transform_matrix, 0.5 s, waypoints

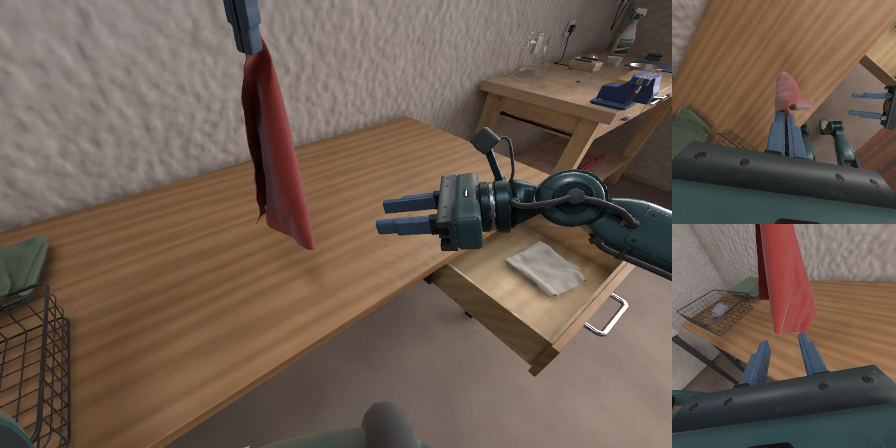R 457 -14 1038, 16 92 -35, 98 -17 0, 40. L 491 173 1250, 23 6 -97, -36 -92 -15, 2. Base. Head 9 40. Camera 113 13 1306, 76 11 -65, 15 -99 0
right matrix: 0.059 0.985 0.163 0.457 0.347 -0.173 0.922 -0.014 0.936 0.002 -0.352 1.038; gripper: 0.040
left matrix: 0.902 -0.365 0.231 0.491 -0.388 -0.920 0.063 0.173 0.189 -0.146 -0.971 1.250; gripper: 0.002
base: 0.000 0.000 0.000
head: 0.149 0.701

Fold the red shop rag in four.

right matrix: 0.083 0.969 0.232 0.455 0.347 -0.246 0.905 -0.019 0.934 0.005 -0.357 1.031; gripper: 0.043
left matrix: 0.725 -0.631 0.276 0.499 -0.664 -0.747 0.038 0.172 0.182 -0.210 -0.961 1.251; gripper: 0.000
head: 0.148 0.701
